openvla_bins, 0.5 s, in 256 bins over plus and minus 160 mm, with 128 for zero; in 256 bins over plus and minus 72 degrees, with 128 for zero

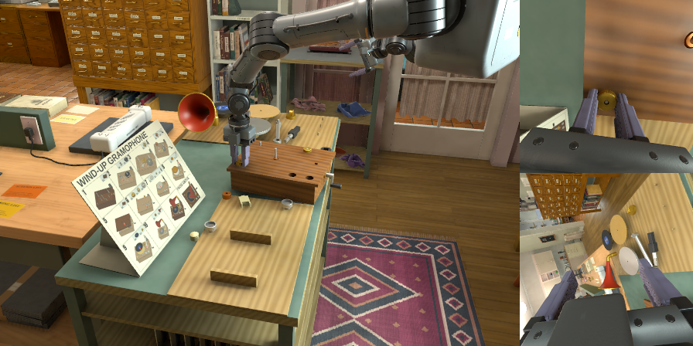R 332 -418 1682, -63 12 77, 40 90 19, 94. L -65 -40 1494, 1 88 48, 90 20 -38, 28. Base. Camera 798, -1 -87 -49

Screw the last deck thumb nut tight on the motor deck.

128 128 128 128 128 128 255 128 128 128 128 201 169 62 128 128 128
